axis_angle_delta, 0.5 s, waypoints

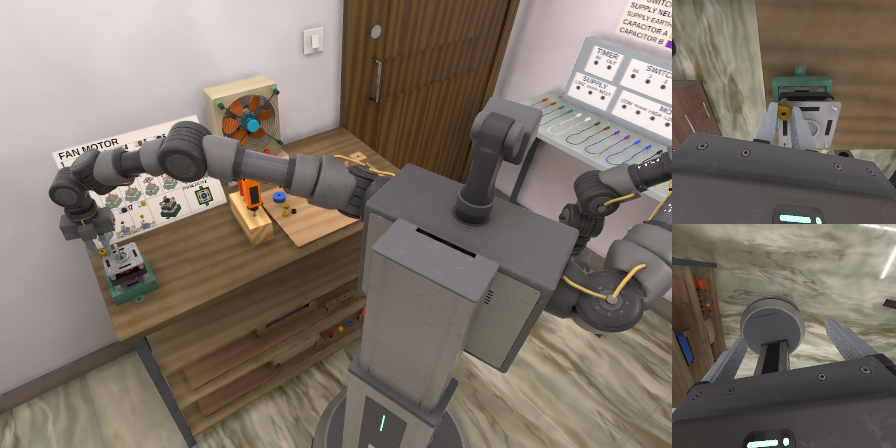R 342 -180 914, 0 0 -100, 0 -100 0, 110. L -305 802 945, 0 1 -100, 83 -56 0, 19. Base. Camera -587 -133 1762, 61 42 -67, 58 -81 2

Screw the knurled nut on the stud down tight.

right position: 0.0 0.0 0.0
left position: 0.0 -0.1 0.0; rotation: 0.00 0.00 -1.00 29.6; gripper: 3.4
base: 0.0 0.0 0.0
